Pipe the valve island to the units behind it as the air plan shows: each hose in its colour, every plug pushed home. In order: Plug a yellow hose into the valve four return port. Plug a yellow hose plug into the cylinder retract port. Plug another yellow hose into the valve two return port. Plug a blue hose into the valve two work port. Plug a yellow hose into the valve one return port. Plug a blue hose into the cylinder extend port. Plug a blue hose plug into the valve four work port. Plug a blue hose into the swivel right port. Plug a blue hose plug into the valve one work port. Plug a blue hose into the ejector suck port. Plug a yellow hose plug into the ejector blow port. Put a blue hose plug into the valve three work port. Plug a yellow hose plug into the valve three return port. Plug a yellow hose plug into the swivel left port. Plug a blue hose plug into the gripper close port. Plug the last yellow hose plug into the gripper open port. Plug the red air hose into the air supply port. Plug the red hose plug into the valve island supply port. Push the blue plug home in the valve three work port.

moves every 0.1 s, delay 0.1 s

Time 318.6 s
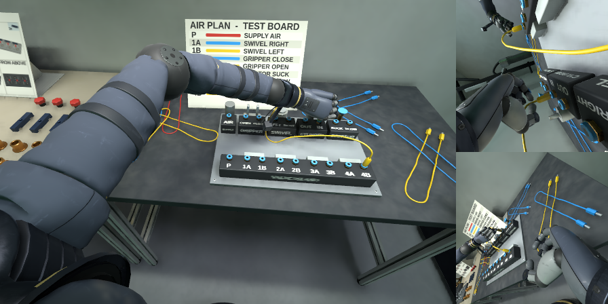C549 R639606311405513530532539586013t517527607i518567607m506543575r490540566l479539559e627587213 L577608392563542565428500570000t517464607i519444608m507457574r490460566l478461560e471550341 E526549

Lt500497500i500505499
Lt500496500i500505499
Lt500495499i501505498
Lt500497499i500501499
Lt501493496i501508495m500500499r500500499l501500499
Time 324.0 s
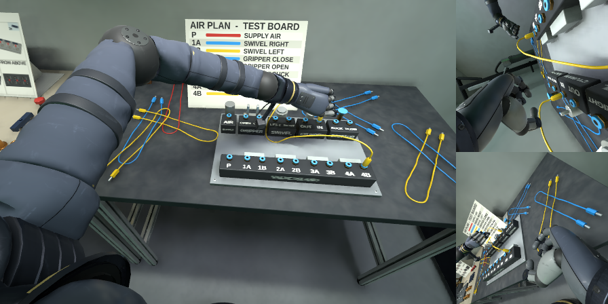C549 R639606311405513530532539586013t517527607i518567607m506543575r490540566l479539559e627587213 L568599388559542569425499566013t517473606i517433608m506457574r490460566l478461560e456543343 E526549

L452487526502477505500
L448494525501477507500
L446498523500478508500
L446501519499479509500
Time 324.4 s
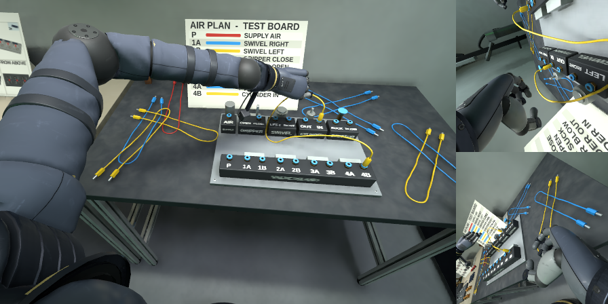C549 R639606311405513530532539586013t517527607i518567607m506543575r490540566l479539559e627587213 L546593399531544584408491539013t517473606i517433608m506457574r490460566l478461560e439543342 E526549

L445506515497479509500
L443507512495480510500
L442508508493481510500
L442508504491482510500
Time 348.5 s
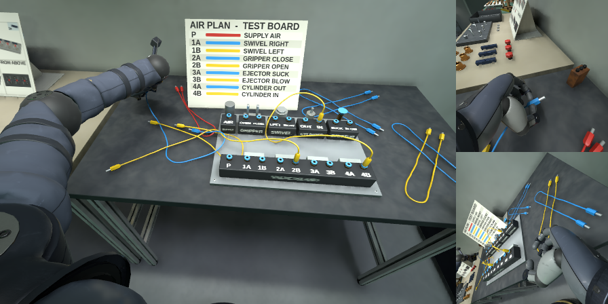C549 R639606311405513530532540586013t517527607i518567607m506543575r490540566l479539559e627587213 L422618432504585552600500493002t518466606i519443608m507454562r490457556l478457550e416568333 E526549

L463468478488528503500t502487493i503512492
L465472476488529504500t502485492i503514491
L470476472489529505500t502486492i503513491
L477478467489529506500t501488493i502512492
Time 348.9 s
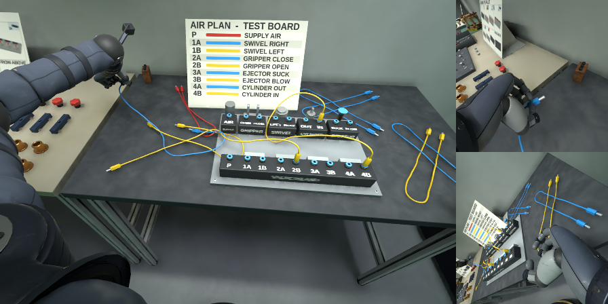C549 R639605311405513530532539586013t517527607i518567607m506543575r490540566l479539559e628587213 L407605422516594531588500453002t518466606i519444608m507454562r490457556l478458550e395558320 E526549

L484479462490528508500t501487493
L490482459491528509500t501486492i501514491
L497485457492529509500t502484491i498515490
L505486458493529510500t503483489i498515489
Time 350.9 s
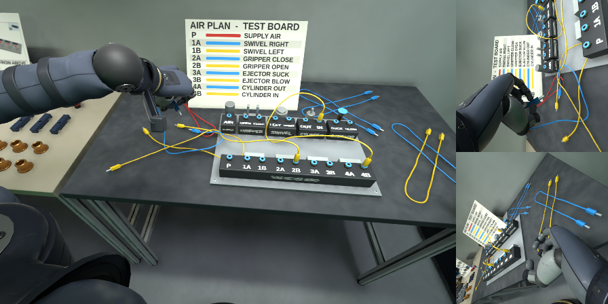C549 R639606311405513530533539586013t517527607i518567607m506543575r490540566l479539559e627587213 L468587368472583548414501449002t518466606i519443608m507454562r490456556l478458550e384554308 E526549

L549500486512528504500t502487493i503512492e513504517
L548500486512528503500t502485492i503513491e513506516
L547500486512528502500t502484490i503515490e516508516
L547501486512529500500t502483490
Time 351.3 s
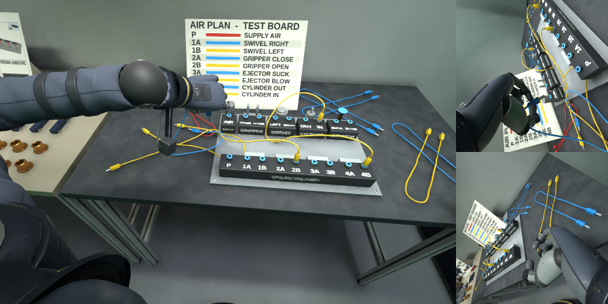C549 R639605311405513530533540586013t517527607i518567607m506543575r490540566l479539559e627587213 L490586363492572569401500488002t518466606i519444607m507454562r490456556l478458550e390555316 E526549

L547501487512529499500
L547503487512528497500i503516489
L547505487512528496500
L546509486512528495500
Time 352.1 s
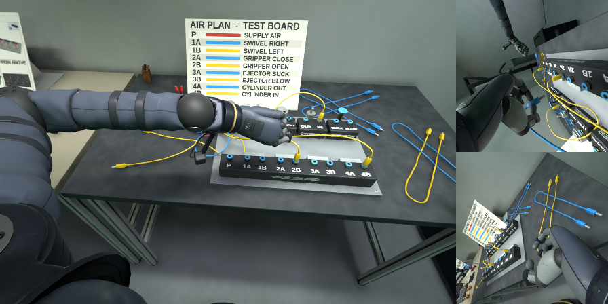C549 R639605311405513530533539586013t517527607i518567607m506543575r490540566l479539559e627587213 L532593352557543570423500564001t519466606i519444607m507454562r490456556l478458550e407563329 E526549

L512534496501505498500t502484491i503514491
L506527498501502499500t501489494i502510494
L503519498t500493496i501507496
L502512499500501500500
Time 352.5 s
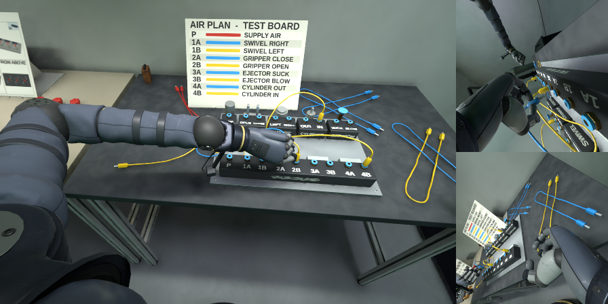C549 R639605311405513530533539586013t517527607i518567607m506543575r490540566l479539559e627587213 L538607350563540566428500569002t518466606i519444607m507454562r490456556l478458550e412570331 E526549

hold
hold
L500499500
hold
L500500500502500499500
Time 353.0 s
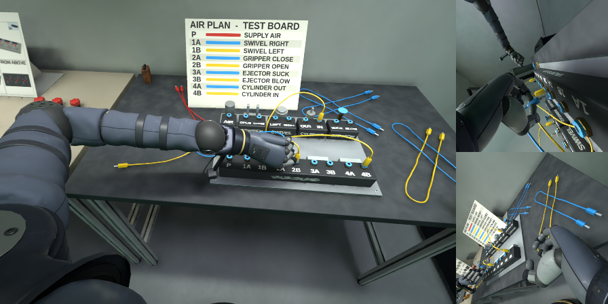C549 R639605311405513530533539586013t517527607i518567607m506543575r490540566l479539559e627587213 L538609350564540566428500570002t518466606i519444607m507454562r490456556l478458550e413572331 E526549

L500502500505500498500
L500503500508500497500
L500503500509500496500
L500503500507500497500
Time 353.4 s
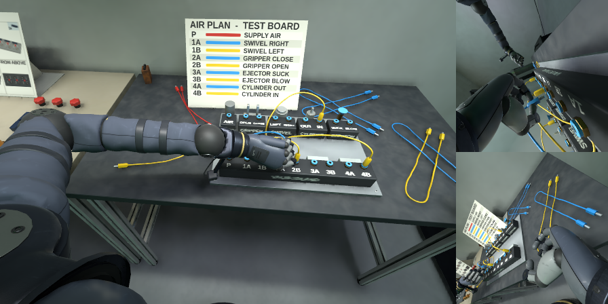C549 R639605311405513530532539586013t517527607i518567607m506543575r490540566l479539559e627587213 L538609350565534568428497570002t518466606i519444607m507454562r490456556l478458550e412576329 E526549

L500504500504500498500
L500505500
L500506500
L500505500
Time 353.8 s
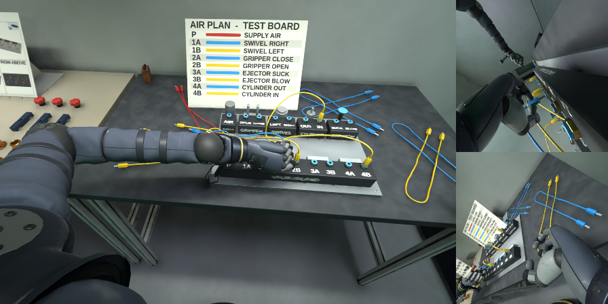C549 R639605311405513530533539586013t517527607i518567607m506543575r490540566l479539559e627587213 L538611350566527570428495570002t518466606i519444607m507454562r490456556l478458550e412582326 E526549

L499504498
L499503498499500502500
L500503499496500504500t501491496i502509495
L500505500494500506500
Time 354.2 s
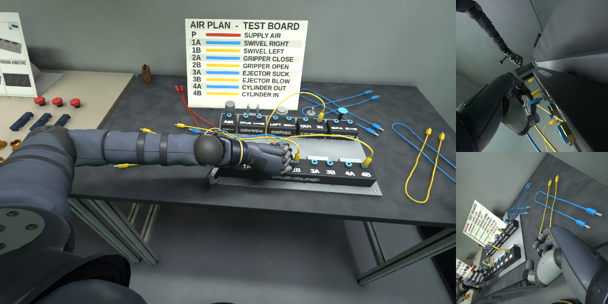C549 R639605311405513530533539586013t517527607i518567607m506543575r490540566l479539559e628587213 L538612350566528570428494570002t518466606i518443608m507454562r490456556l478458550e412582326 E526549

L500507500493499506500t502491495
L499508500494499506500t502489494i502511493
L499509500494499506500t503487493i502512492
L499510501t504486492i503514490
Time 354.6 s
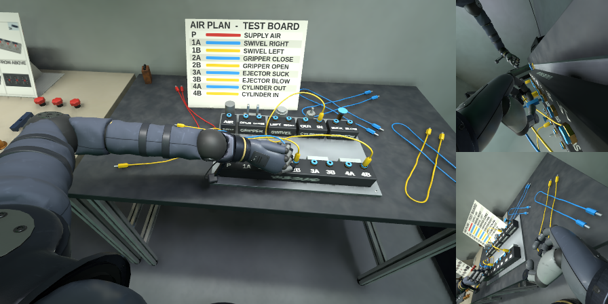C549 R639605311405513530533539586013t517527607i518567607m506543575r490540566l479539559e627587213 L538614350563538568428494570002t516465606i519443608m507454562r490456556l478458550e414576330 E526549

L498511501497500503500t504484491i503516489
L498512501t505483491i503517488
L498511501
hold
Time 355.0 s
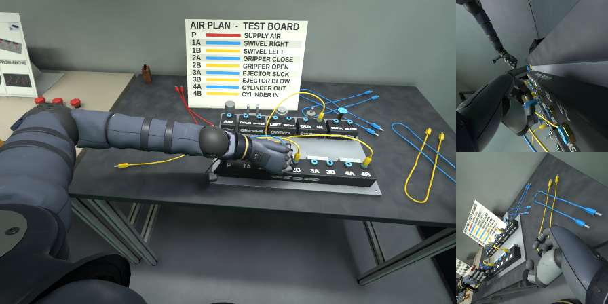C549 R639605311405513530533539586013t517527607i518567607m506543575r490540566l479539559e627587214 L538615350562543566429495570001t515465606i518443608m507454562r490456556l478458550e415573332 E526549

hold
hold
L498506501t504486493i503513491
L498503501t501495497i501506497
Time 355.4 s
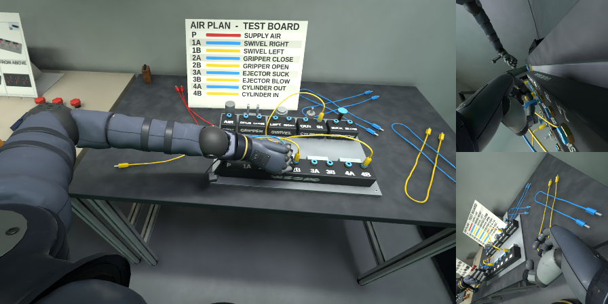C549 R639605311405513530533539586013t517527607i518567607m506543575r490540566l479539559e628587214 L538615350562543566429495570001t515465606i518443608m507454562r490456556l478458550e415573332 E526549

L499502501t500501500i500499500
L499500501t500502500i500498500
L500491501498500498500t500504501i500497500
L502482501497500497500t500504502i500497500
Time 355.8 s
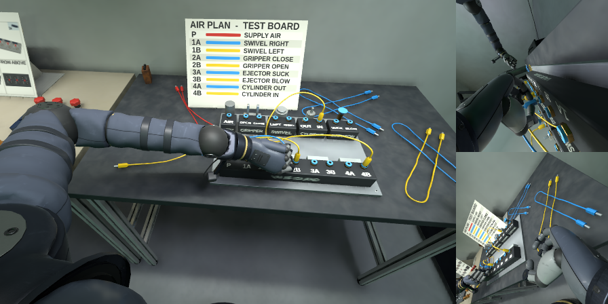C549 R639605311405513530533539586013t517527607i518567607m506543575r490540566l479539559e628587213 L538615350561544566428494570003t515466605i518442608m507454562r490456556l478458550e415573332 E526549

L503482501498500497500t500503500
L502487501499500498500t501500500i499497500m500501503r500501502l500501501
L500493501499500499500t502499500m500502507r500504504l501502505
Lt502499500i500499500m500502507r500501504l500501504
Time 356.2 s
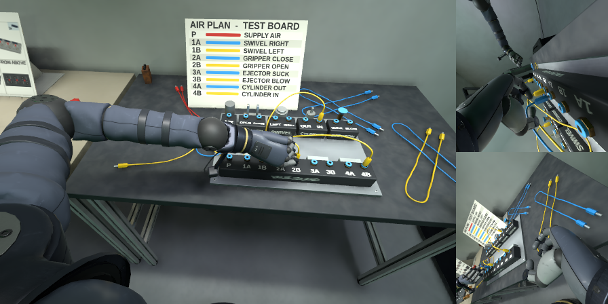C549 R639605311405513530533539586013t517527607i518567607m506543575r490540566l479539559e627587213 L539608350563544565428500570008t515470606i518438608m507455563r490457556l478458551e415569332 E526549

L500500500m500501507r500502504l501502504
Lt501500500m500500505r500500506l500501504
Lt501496500i500505500m500500504r500501506l501501505
Lt501495500
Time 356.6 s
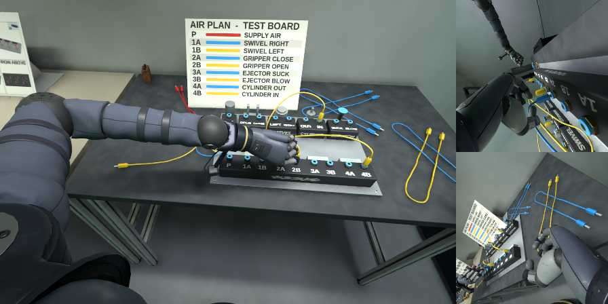C549 R639605311405513530533539586013t517527607i518567607m506543575r490540566l479539559e627587213 L539608350563544564428500570007t517469606i518437608m507457572r490460562l479461556e415568332 E526549

Li501506500
Li501506500
Li501506500
Lt500498500i501506499
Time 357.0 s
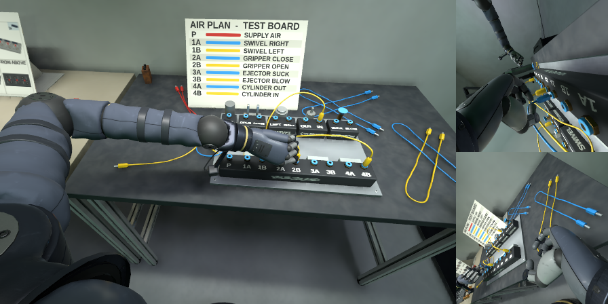C549 R639605311405513530533539586013t517527607i518567607m506543575r490540566l479539559e627587213 L539608350563544564428500570000t518464606i519444608m507457574r490460566l479461560e415568332 E526549

Lt500497500i501505499
Li500505498
Lt500496500i500505498
Lt500500499i500502498
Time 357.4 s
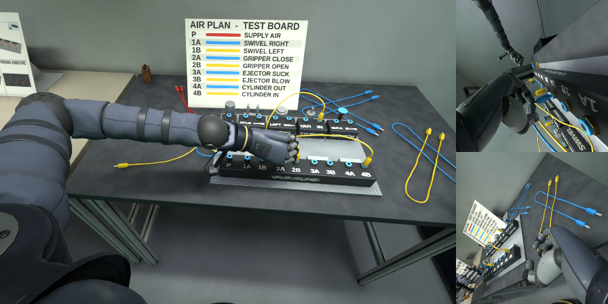C549 R639605311405513530533539586013t517527607i518567607m506543575r490540566l479539559e627587213 L539608350563544564428500570000t517463607i519448609m507457574r490460566l479461560e415568333 E526549

Lt501492496i502508495m500500499r500500499l500500499
Lt502485491i503514489m500500497r500500497l500500497
Lt503481488i504518486l501500497
L500503500m500500497r500500497
L500506500m500500497r500500497l501499497
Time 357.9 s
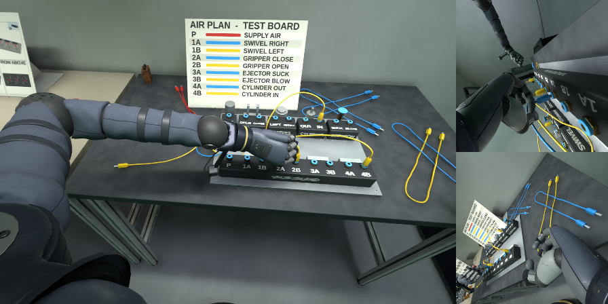C549 R639605311405513530532539586013t517527607i518567607m506543575r490540566l479539559e627587213 L539608350563544564428500570000t517461606i520449608m507457571r490460564l479461557e415568332 E526549

L500508500m500500497
L499511500m500500497r500500497l500500498
L499513500m500500497r500500497l500500498
L499514501m500500497l500500498
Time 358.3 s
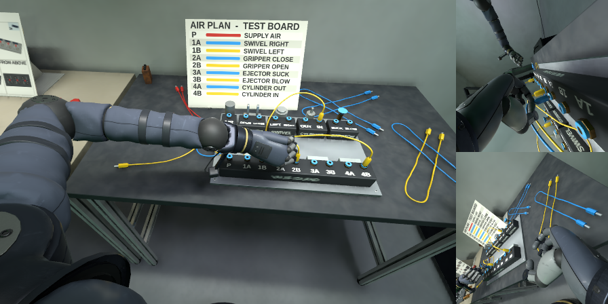C549 R639605311405513530533539586013t517527607i518567607m506543575r490540566l479539559e627587214 L539609350563543565428500570000t517461605i519450607m507457568r490460561l479460554e415570333 E526549

L499513501m500500497r500499498l500499498
L499512501r500499498
L499513501m500499498l500499499
Lr499499499l500499499
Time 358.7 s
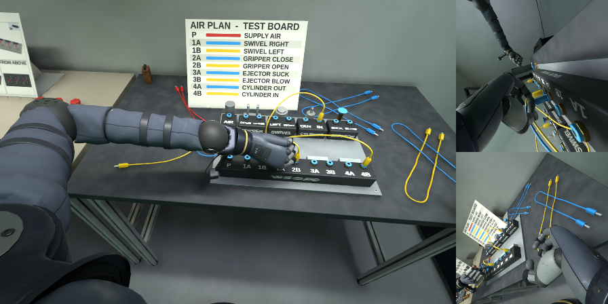C549 R639605311405513530533539586013t517527607i518567607m506543575r490540566l479539559e628587214 L539611351563543565428500570000t517460605i519450607m507457564r490459558l479460552e415571333 E526549

hold
Lm500499499r500499499l500499499
Lr500498499
hold
L498511501
L498507501
L498503501
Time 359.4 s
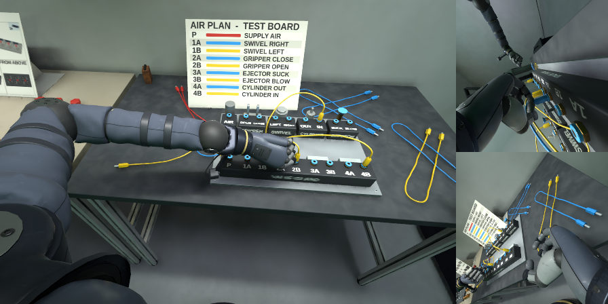C549 R639605311405513530533539586013t517527607i518567607m506543575r490540566l479539559e628587214 L539611351563543565429500570000t517460605i519450607m507455562r490457556l478458551e415571333 E526549

L498501501
L499500501
hold
L499501500
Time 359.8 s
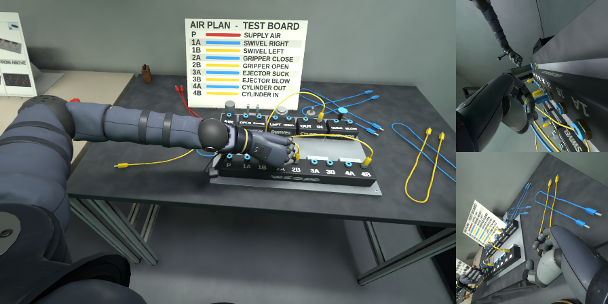C549 R639605311405513530532539586013t517527607i518567607m506543575r490540566l479539559e627587213 L539610350563544564428500570000t517460605i519450607m507455562r490457556l478458551e415570332 E526549

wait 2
Lt503484490i504516488
Lt502490494i502509492m500500502r500501502l500501501
Lt501502500i500495498m499502507r500501504l501502505
Lt500511502i498485500m499501507r500503507l500501506
L500501500t501513503i498484501m500502508r500502507l501502507
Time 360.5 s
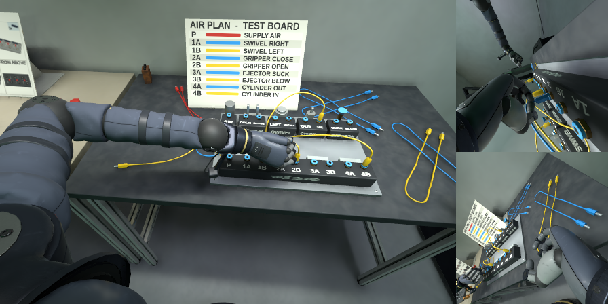C549 R639605311405513530533539586013t517527607i518567607m506543575r490540566l479539559e627587213 L539610350563544565428500570000t517461604i519446606m506456567r490458559l478460554e415570332 E526549

Lt501514503i498487501m500502504r500501505
Lt500505500i499496500m500500504r500500502
Lt500501499r500500502l500500501
L499499499t500498499
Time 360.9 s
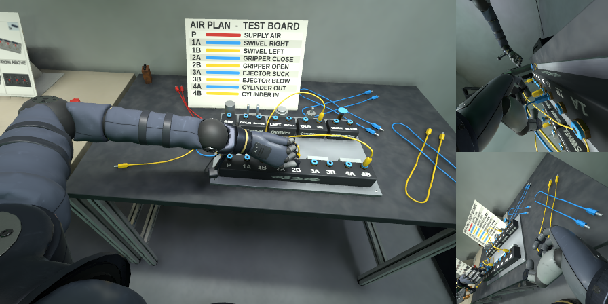C549 R639605311405513530533539586013t517527607i518567607m506543575r490540566l479539559e627587213 L539610350563544564428500570014t517474607i517432607m506457573r490460565l479461559e415570332 E526549

L495494495
L491488491
L486480486
L483472486500499501500
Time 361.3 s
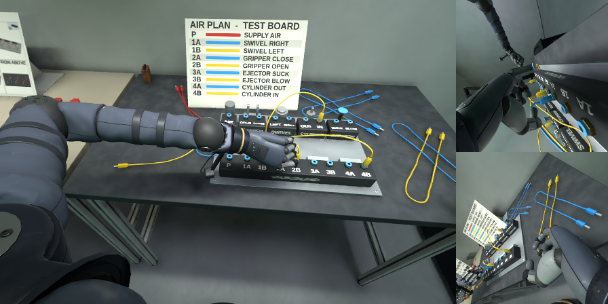C549 R639605311405513530532540586013t517527607i518567607m506543575r490540566l479539559e627587213 L536607348563544564428500570013t518473606i517433607m506457574r490460566l479461560e412569331 E526549

L480465503502496506500
L477462522504493512500
L471467535504490518500
L465474540503489521500
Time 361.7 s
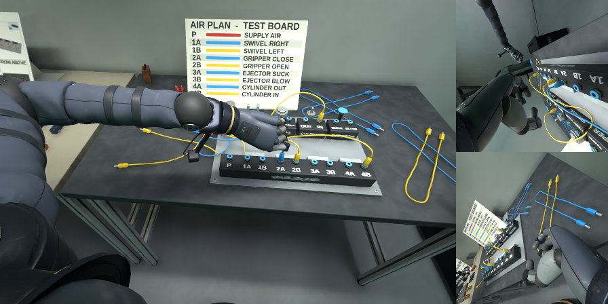C549 R639605311405513530532539586013t517527607i518567607m506543575r490540566l479539559e627587213 L526592352552548571424488564013t518473606i517433607m506457574r490460566l479461560e406558329 E526549

L460481541502490523500
L456486539500491524500
L452489536497493524500e497482497
L449490534494495522500e498485497
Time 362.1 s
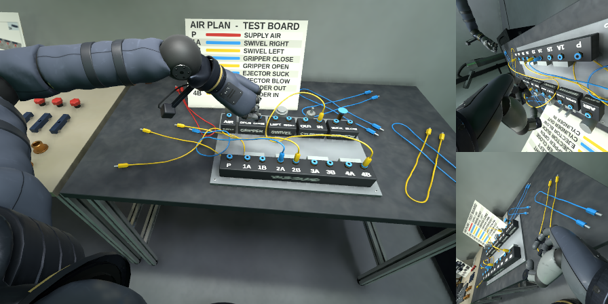C549 R639605311405513530533539586013t517527607i518567607m506543575r490540566l479539559e627587213 L507585369523560577424461553013t518473606i517433607m506457574r490460566l479461560e404547328 E526549

L446490530491498521500e496488496
L443490525488501519500
L441489521485505514500
L439490518481509510500
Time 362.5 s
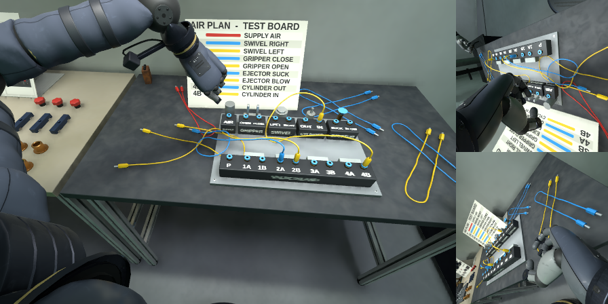C549 R639606311405513530532539586013t517527607i518567607m506543575r490540566l479539559e627587213 L483581380504574567437450560013t518473606i517433607m506457574r490460566l479461560e402542326 E526549

L439491514480514503500
L443492510480517496500
L451496506483517490500
L462501503488515488500e498503499
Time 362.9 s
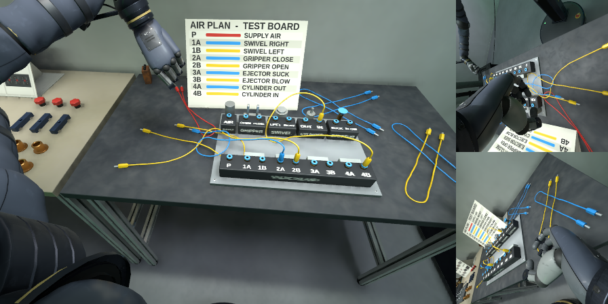C549 R639605311405513530533539586013t517527607i518567607m506543575r490540566l479539559e627587213 L459577384517589541454470583013t518473606i517433607m506457574r490460566l479461560e400543324 E526549

L475512502493511491500
L486520502496506494500
L494521501
L498516500499501500500
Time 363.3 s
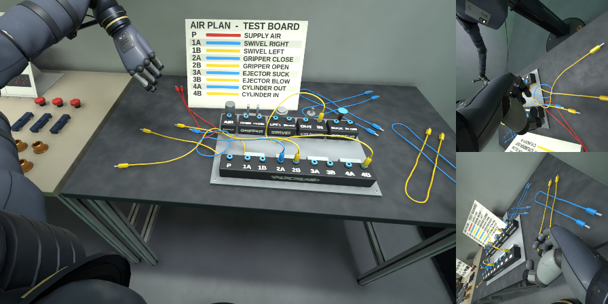C549 R639605311405513530533539586013t517527607i518567607m506543575r490540566l479539559e627587213 L450582384534589529463484592013t518473606i517433607m506457574r490460566l479461560e399545324 E526549

L500508500
hold
hold
hold
L499499503502497501500
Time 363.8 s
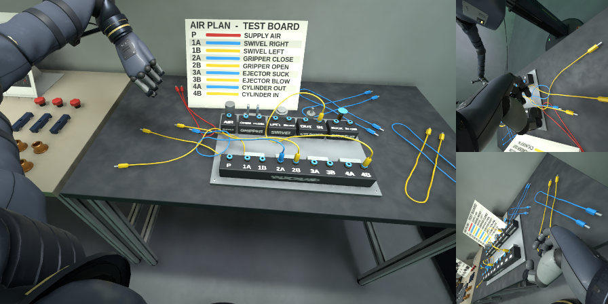C549 R639606311405513530533539586013t517527607i518567607m506543575r490540566l479539559e627587213 L450585384534590528464485592013t518473606i517433607m506457574r490460566l479461560e399546324 E526549

L498497506505494502500
L497497510508490504500
L496500515511486506500
L495501519514482508500
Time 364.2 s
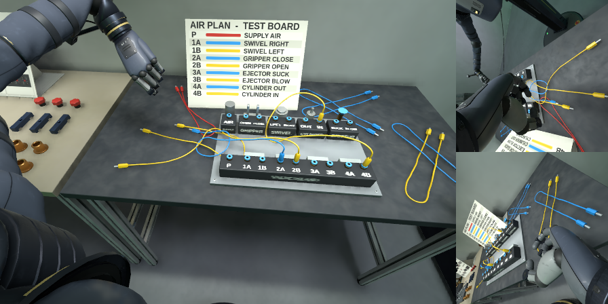C549 R639606311405513530533539586013t517527607i518567607m506543575r490540566l479539559e627587213 L449585387528589537457477587013t518473606i517433607m506457574r490460566l479461560e397546322 E526549

L494502523516479510500
L494502525517477509500
L494503527519477508500
L494503528521478507500
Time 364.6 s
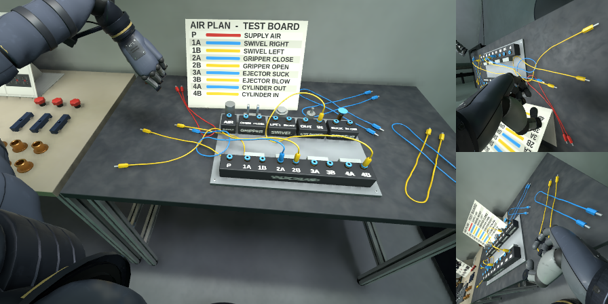C549 R639605311405513530533539586013t517527607i518567607m506543575r490540566l479539559e627587213 L446585398502580560438453564013t518473606i517433607m506457574r490460566l479461560e394546320 E526549

L494503528523480506500e496499496
L496501528526484506500
L498499528529487505500
L501496527530492503500
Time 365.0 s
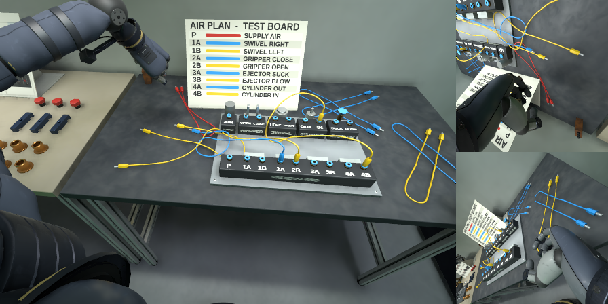C549 R639606311405513530533539586013t517527607i518567607m506543575r490540566l479539559e627587213 L442585411474555580431432524013t518473606i517433607m506457574r490460566l479461560e393546318 E526549

L505492526531498502500
L511489523531504501500
L516488518530509500500
L522489512527515500500
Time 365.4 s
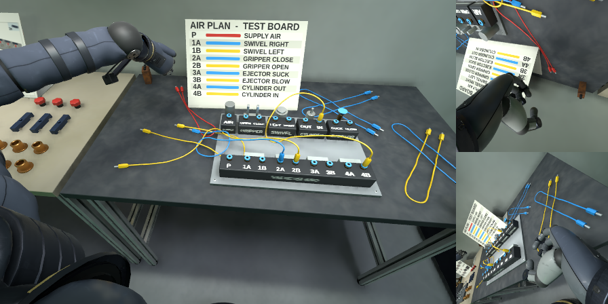C549 R639606311405513530533540586013t517527607i518567607m506543575r490540566l479539559e627587213 L444580423469514594432428488013t518473606i517433607m506457574r490460566l479461560e392549318 E526549

L527492506523521500500
L530498500517526500500
L530503496511528500500
L526507492505527501500
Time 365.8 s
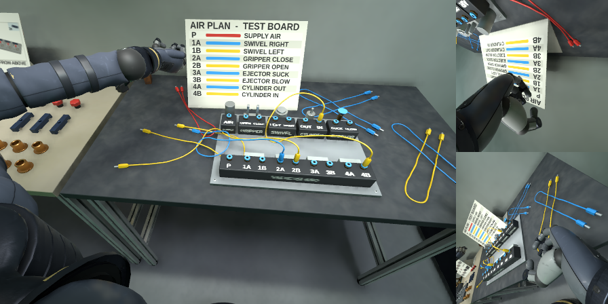C549 R639606311405513530533539586013t517527607i518567607m506543575r490540566l479539559e627587213 L457575426496482598427433485013t518473606i517433607m506457574r490460566l479461560e391553316 E526549

L522509490501524503500
L520510488499523504500e506477505
L518515485495524506500e509479508
L516522482490526508500e510483508
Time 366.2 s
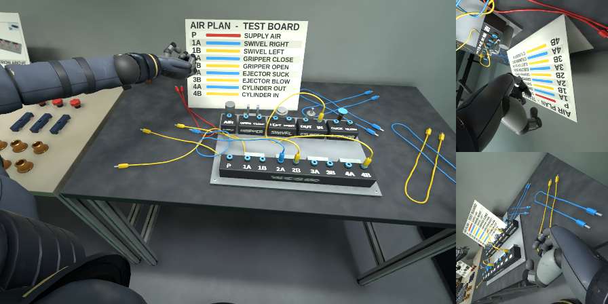C549 R639606311405513530533539586013t517527607i518567607m506543575r490540566l479539559e627587213 L468578422533479592428432510013t518473606i517433607m506457574r490460566l479461560e392548317 E526549

L512525481486525510500e512489510
L508527480484523513500e513494511
L503527479483520517500e514495512
L499527479482518519500e515498512
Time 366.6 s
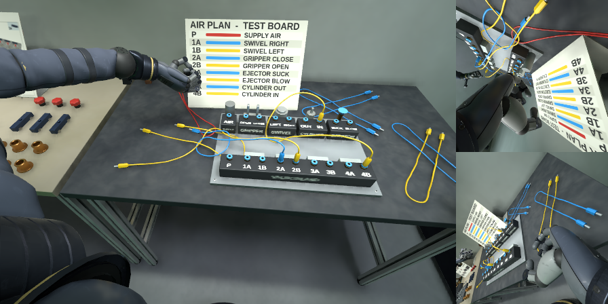C549 R639605311405513530533540586013t517527607i518567607m506543575r490540566l479539559e627587213 L475589412565502576448428546013t518473606i517433607m506457574r490460566l479461560e396543321 E526549

L494523480482515521500e516499513
L489520481482512523500e516501513
L486515483482509524500e518498513
L483513484483507526500e521493513
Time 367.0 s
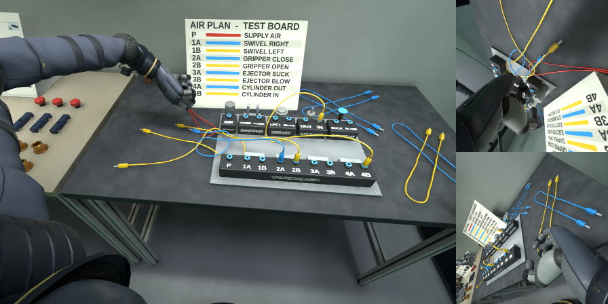C549 R639605311405513530533539586013t517527607i518567607m506543575r490540566l479539559e627587213 L473601403574541554484433573013t518473606i517433607m506457574r490460566l479461560e402542326 E526549

L481509486485505527500e522494514
L480507488486503528500e523495513
L480507489488502529500e524497513
L480507490490501529500
